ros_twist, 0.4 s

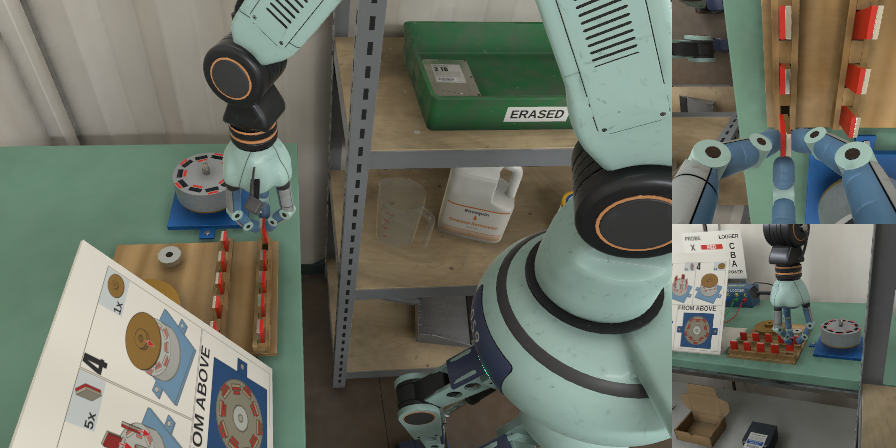R 385 -148 59, -1 0 -100, 86 -51 -1, 11, tips 0 -10 146, 9 7 148, -16 9 146. Base. Camera 336 367 584, -8 -69 -72, -100 8 4

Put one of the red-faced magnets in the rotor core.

twist: {linear: {x: 0.065, y: -0.145, z: 0.136}, angular: {x: 0.00, y: -0.06, z: 0.10}}
gripper: {position: 0.000}
thumb: {thumb_x: 0.000, thumb_y: 0.000, thumb_z: 0.000}
index: {index_x: 0.000, index_y: 0.000, index_z: 0.000}
middle: {middle_x: 0.000, middle_y: 0.000, middle_z: 0.000}
cmd_vel: {linear: {x: 0.000, y: 0.000}, angular: {z: 0.000}}
